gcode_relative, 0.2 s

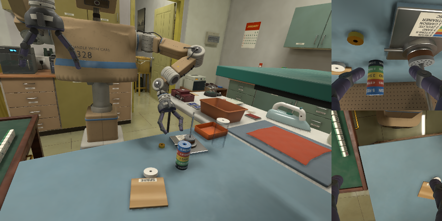R 436 -122 353, 0 0 -100, 0 100 0, 126, tips 0 -74 146, 0 74 147. L 430 320 79, 70 10 -71, -14 99 0, 66, tips 0 42 146, 0 -41 147. Base. Camera 1049 40 425, -88 33 -35, 32 94 8

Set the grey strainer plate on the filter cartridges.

T2 G91 G1 X-20.7 Y14.6 Z-0.7 A-0.2 B-0.2 C1.1 S66.6
